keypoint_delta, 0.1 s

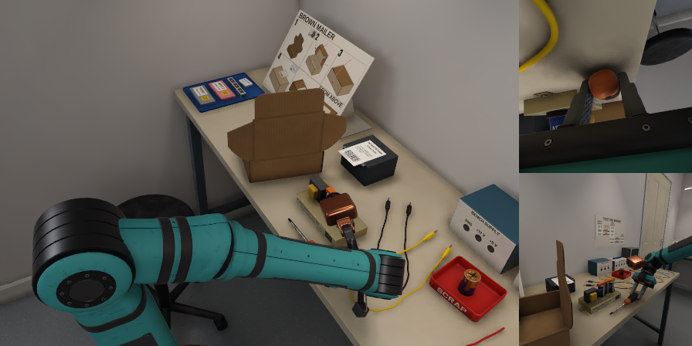R 162 884 695, -32 70 64, -89 0 -45, 33. Base. Camera 1703, 0 65 76, 100 0 0

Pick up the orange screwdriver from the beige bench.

R498490504499507491508508495
